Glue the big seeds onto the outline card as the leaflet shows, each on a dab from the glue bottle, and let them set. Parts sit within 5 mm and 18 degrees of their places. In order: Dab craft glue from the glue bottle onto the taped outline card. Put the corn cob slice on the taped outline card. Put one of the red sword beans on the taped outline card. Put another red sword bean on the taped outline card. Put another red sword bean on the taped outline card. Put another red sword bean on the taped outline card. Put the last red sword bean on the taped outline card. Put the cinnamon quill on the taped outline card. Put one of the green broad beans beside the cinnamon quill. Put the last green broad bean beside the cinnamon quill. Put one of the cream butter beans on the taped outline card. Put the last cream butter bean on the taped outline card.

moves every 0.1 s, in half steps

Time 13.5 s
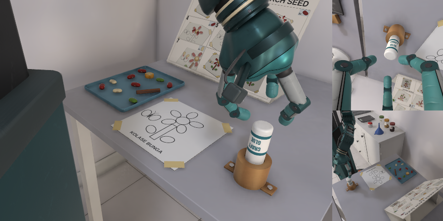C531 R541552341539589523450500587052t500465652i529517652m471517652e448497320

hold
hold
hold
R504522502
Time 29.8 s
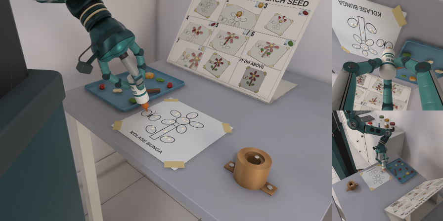C531 R484568395540589522451500587029t500478652i520512652m480511652e457497335

R502502500i496495498m502495499
R502488500t500504499i496495498m503495498
R500476500i496495498m503495498
R500480500t500505498i496495498m503495498
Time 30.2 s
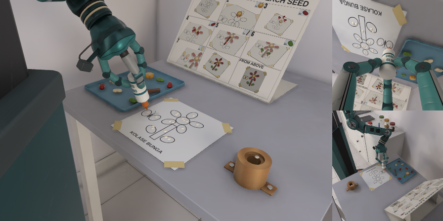C531 R484566395540589522451500587029t500478652i520512652m480511652e457497334

Ri496495498m502495499
Ri496495498m502496499
Ri496495498m502495498
R504500498i496495498m503495498
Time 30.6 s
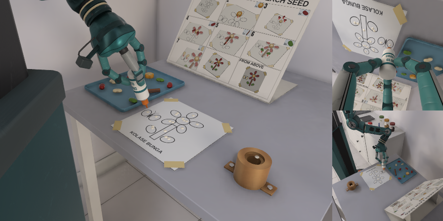C531 R484565395540589522451500587029t500478652i520512652m480512652e457497334

R528502480i496495498m503495498
R554504461i496495498m502495498
R565504449i496495498m502495499
R562506453i496495498m502495499
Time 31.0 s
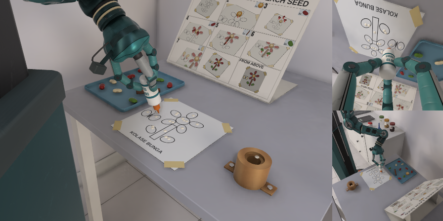C531 R493566388539589522451500587029t500478652i520512652m480511652e458498327

R539512471i496495498m502495499
R513516491i496495498m503495498
Ri496495498m503495498
R496502504i496495498m503495498
